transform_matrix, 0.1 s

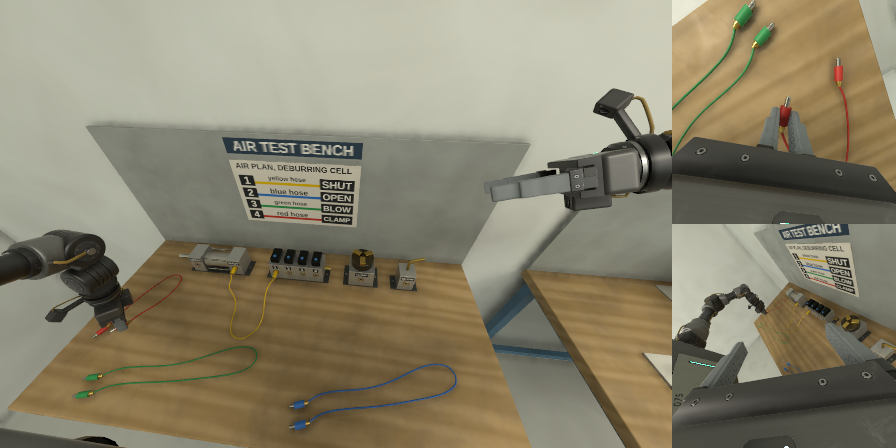R 454 -203 547, 21 88 -44, 82 -40 -41, 110. L 365 660 85, -15 15 -98, 69 73 1, 13. Base. Camera 133 9 736, 75 8 -66, 11 -99 0
right matrix: 0.533 0.821 0.206 0.454 0.273 -0.397 0.876 -0.203 0.801 -0.410 -0.436 0.547; gripper: 0.110
left matrix: -0.712 0.686 -0.148 0.365 0.669 0.727 0.154 0.660 0.213 0.010 -0.977 0.085; gripper: 0.013
base: 0.000 0.000 0.000

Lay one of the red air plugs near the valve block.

right matrix: 0.533 0.820 0.207 0.455 0.273 -0.398 0.876 -0.203 0.801 -0.410 -0.436 0.547
left matrix: -0.476 0.873 -0.104 0.367 0.854 0.487 0.183 0.595 0.211 -0.002 -0.978 0.090; gripper: 0.000
